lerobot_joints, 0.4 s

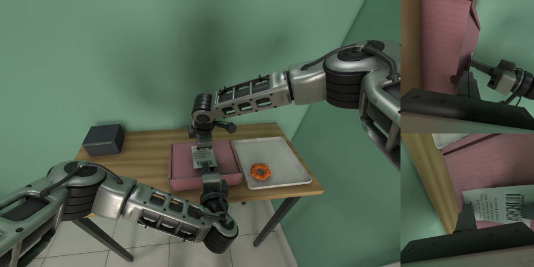R joints 95 17 -120 84 79 -56 -15, 537 -76 89, 31 -1 -95, -95 2 -31, 0. L joints 61 -3 -117 94 -12 -102 24, 431 -74 92, 97 -2 -26, 26 -1 97, 0. Torso joints 448. Base. Camera 122 -12 527, 73 -11 -68, -14 -99 0
{"right_j1.pos": 95.3, "right_j2.pos": 17.4, "right_j3.pos": -120.1, "right_j4.pos": 84.0, "right_j5.pos": 79.3, "right_j6.pos": -55.9, "right_j7.pos": -15.4, "right_grip.pos": 0, "left_j1.pos": 61.5, "left_j2.pos": -2.9, "left_j3.pos": -116.7, "left_j4.pos": 94.4, "left_j5.pos": -11.7, "left_j6.pos": -101.6, "left_j7.pos": 24.2, "left_grip.pos": 0, "t1.pos": 448.0, "forward.pos": 0.0, "left.pos": 0.0, "turn_left.pos": 0.0}

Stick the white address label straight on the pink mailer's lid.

{"right_j1.pos": 94.6, "right_j2.pos": 17.2, "right_j3.pos": -120.3, "right_j4.pos": 83.4, "right_j5.pos": 79.0, "right_j6.pos": -55.5, "right_j7.pos": -15.4, "right_grip.pos": 0, "left_j1.pos": 61.5, "left_j2.pos": -2.9, "left_j3.pos": -116.6, "left_j4.pos": 94.4, "left_j5.pos": -11.7, "left_j6.pos": -101.6, "left_j7.pos": 24.2, "left_grip.pos": 14, "t1.pos": 447.8, "forward.pos": 0.0, "left.pos": 0.0, "turn_left.pos": 0.0}
